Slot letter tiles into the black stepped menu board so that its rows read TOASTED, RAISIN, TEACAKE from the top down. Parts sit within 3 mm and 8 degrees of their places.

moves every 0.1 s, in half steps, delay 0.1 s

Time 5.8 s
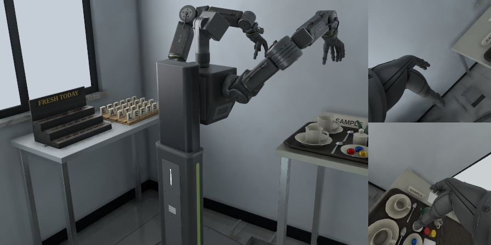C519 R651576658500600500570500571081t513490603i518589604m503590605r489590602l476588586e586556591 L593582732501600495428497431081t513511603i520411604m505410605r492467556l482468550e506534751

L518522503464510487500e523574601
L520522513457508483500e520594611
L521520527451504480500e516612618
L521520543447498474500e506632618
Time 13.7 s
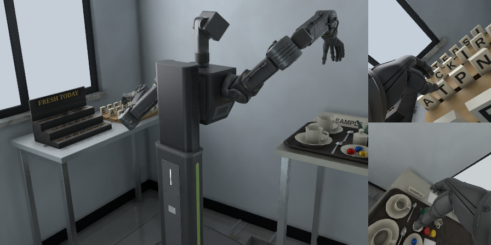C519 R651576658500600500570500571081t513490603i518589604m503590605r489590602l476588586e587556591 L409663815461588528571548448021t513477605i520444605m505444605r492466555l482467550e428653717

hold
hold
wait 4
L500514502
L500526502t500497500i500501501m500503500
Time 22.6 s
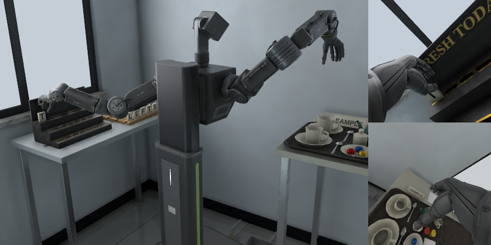C519 R651576658500600500570500571081t513490603i518589604m503590605r489590602l476588586e587556591 L318642738464590525572544446021t512477604i520444605m505444605r491466553l481466546e419634699

L590504621r500500502l500500501
L592506623l500500501e529558531
L592508623l500500501e527554541
L592508623l500500501e526550549
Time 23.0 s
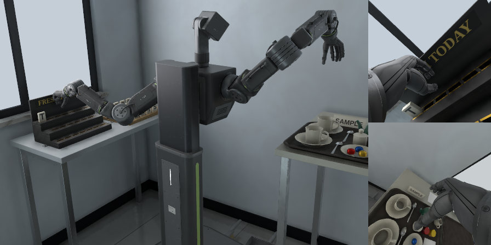C519 R651576658500600500570500571081t513490603i518589604m503590605r489590602l476588586e587556591 L332642756464590525572544446021t512477604i520444605m505444605r491466555l482467548e423644701

L592508623502502500500l500500501
L592506623
L592506621502500500500
L592508619l501500501
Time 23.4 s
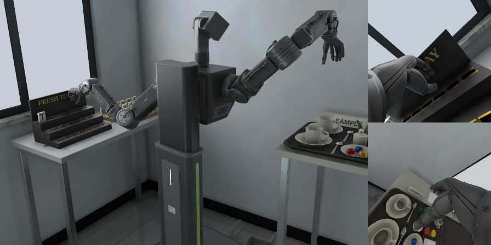C519 R651576658500600500570500571081t513490603i518589604m503590605r489590602l476588586e587556591 L346643775464590525571544446021t512477604i520444605m505444605r491466556l482467549e427651709

L594508619502500500500
L596510617502500502500
L600512613502500502500
L606514605
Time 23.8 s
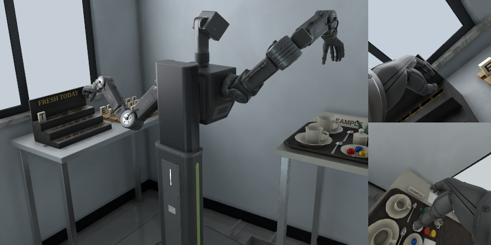C519 R651576658500600500570500571081t513490603i518589604m503590605r489590602l476588586e587556591 L361645794463589526571545446021t512477604i520444605m505444605r491466556l482467550e431657719

L611516600504500500500
L617518594
L619522590502500500500e540524555
L619522588502500500500e540520553
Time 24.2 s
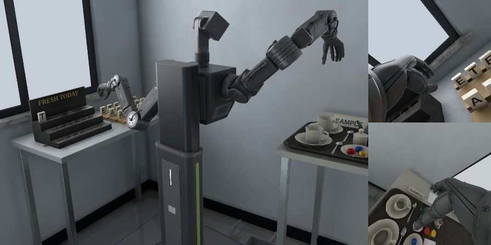C519 R651576658500600500570500571081t513490603i518589604m503590605r489590602l476588586e587556591 L378648810462589527571546447021t512477604i520444605m505444605r491466556l482467550e437661729

L619524588e540516555
L619524588502500500500e546516561
L619524588e572522574
L619524588e605526585
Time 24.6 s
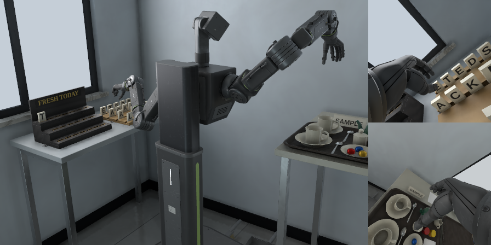C519 R651576659500600500570500571081t513490603i518589604m503590605r489590602l476588586e587556591 L395651823462588527571547448021t512477604i520444605m505444605r491466556l482467550e444664738

L621522588e633524592
L621522588500500500500e651516591
L621520588e659502585
L617524590e655488577
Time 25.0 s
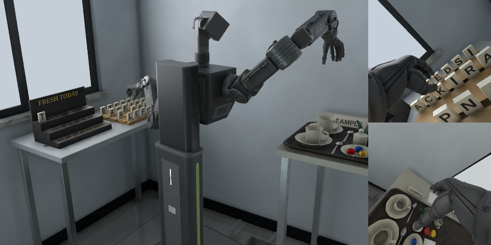C519 R651576659500600500570500571081t513490603i518589604m503590605r489590602l476588586e587556591 L413655837462588527572547449021t512477604i520444605m505444605r491466556l482467550e462668752

L613526590e626478564
L599528585
L583528575
L558526556
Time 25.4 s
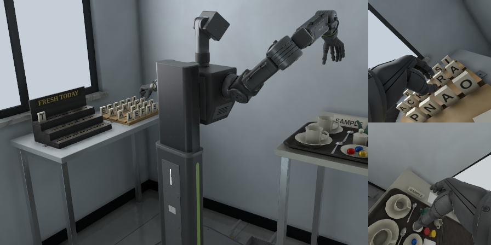C519 R651576659500600500570500571081t513490603i518589604m503590605r489590602l476588586e587556591 L434660853461588527572547449021t512477604i520444605m505444605r491466556l482467550e483666763

L537520539
L519512521
hold
hold
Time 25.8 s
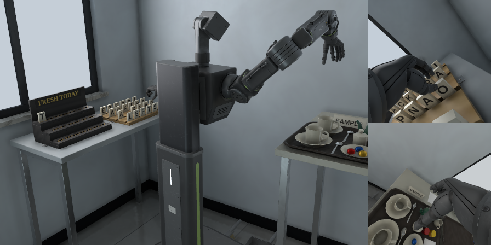C519 R651576659500600500570500571081t513490603i518589604m503590605r489590602l476588586e587556591 L442664860461588527572547449021t512477604i520444605m505444605r491466556l482467550e488663767

hold
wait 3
L496500496
hold
hold
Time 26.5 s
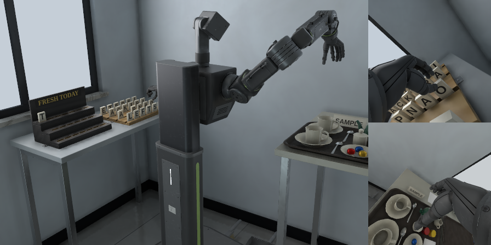C519 R651576659500600500570500571081t513490603i518589604m503590605r489590602l476588586e587556591 L442664861462588527572547448021t512477604i520444605m505444605r491466556l482467550e488663767

hold
hold
L498510498
L498524496t500498500i500503500m500502500
L498534496t500495500i500505500m500505500
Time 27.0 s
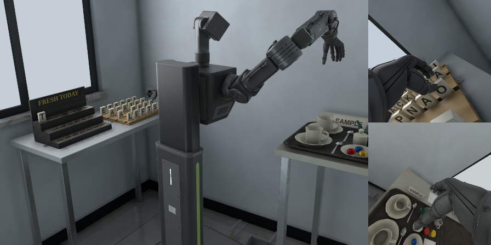C519 R651576659500600500570500571081t513490603i518589604m503590605r489590602l476588586e587556591 L442665861462588527572547448021t512477604i520444605m505444605r491466556l482467550e487663766

L498538498i500505500
L498530498t500496500i500505500m500505500
L498520498t500496500i500506500m500505500
Lt501500500i500506500m500505500
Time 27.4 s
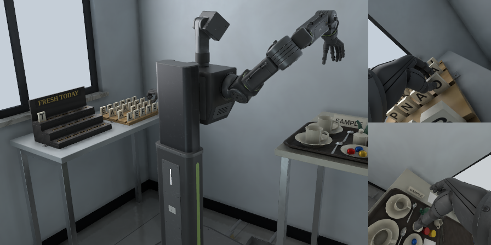C519 R651576659500600500570500571081t513490603i518589604m503590605r489590602l476588586e587556591 L442669860462588527572547448012t512473604i520449605m505448605r491466556l482467550e487665765

Lt500499500i499502500m500501500
L500504500t501492497i499504498m500502498r500500499
L498500500t501485495i498506497m499504497r500500497l500500498
L498488500t502483494i498508497m499506497
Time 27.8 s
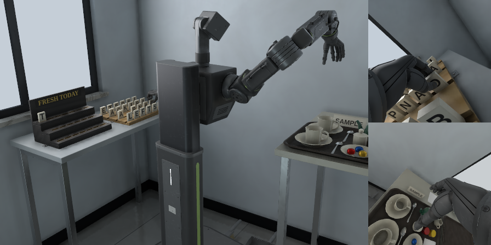C519 R651576658500600500570500571081t513490603i518589604m503590605r489590602l476588586e587556591 L442671860462588527572547448009t512472605i520452606m505451605r492466556l482467550e487665764

L498470500i498508497
L498438500m500507497r500500498l500500498
L494408496r500500498
L479396483i499508497r500500498l501500498e509480528
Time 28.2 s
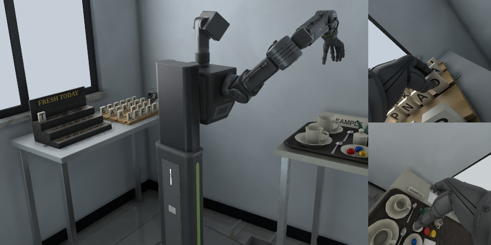C519 R651576659500600500570500571081t513490603i518589604m503590605r489590602l476588586e587556591 L442667860462588527572547448006t512470604i519452605m505451605r492466553l482467547e487664765

L457398463e511482522
L430420440r500500498l500499498e500496506
L407446421e500504496
L393466410e486512486
